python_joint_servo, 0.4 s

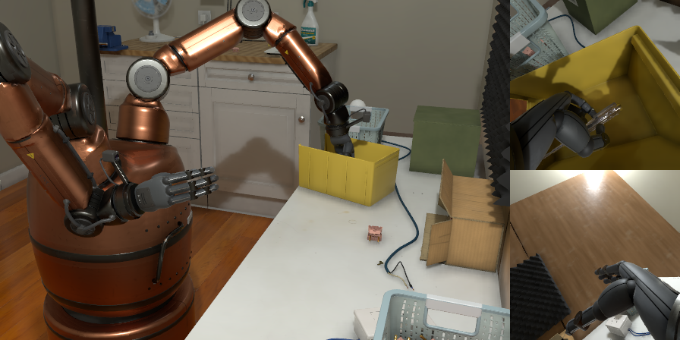R joints 66 38 16 143 -68 -95 56, 389 -278 257, 69 71 16, 65 -70 31, 81, tips 13 -10 103, 18 89 104, 3 90 105, -11 90 102. L joints 27 45 12 92 120 -35 -57, 546 332 58, 26 -48 -84, 0 -87 49, 6, tips 15 -25 90, 15 -48 92, 5 -38 53, -8 -36 47. Torso joints 39. Camera 764 -1053 585, -32 88 -35, 94 34 0
right.servo_j([1.146, 0.664, 0.287, 2.497, -1.187, -1.656, 0.983])
right.gripper.move(0.081)
right.move_thumb(0.013, -0.010, 0.103)
right.move_index(0.018, 0.089, 0.104)
right.move_middle(0.003, 0.090, 0.105)
right.move_ring(-0.011, 0.090, 0.102)
left.servo_j([0.477, 0.784, 0.202, 1.613, 2.102, -0.603, -0.987])
left.gripper.move(0.006)
left.move_thumb(0.015, -0.025, 0.090)
left.move_index(0.015, -0.048, 0.092)
left.move_middle(0.005, -0.038, 0.053)
left.move_ring(-0.008, -0.036, 0.047)
torso.move(0.039)

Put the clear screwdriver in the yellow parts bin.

right.servo_j([1.146, 0.669, 0.285, 2.495, -1.189, -1.657, 0.980])
left.servo_j([0.454, 0.863, 0.135, 1.590, 2.062, -0.529, -0.937])
left.gripper.move(0.000)
left.move_thumb(0.015, -0.027, 0.089)
left.move_index(0.016, -0.042, 0.089)
torso.move(0.041)
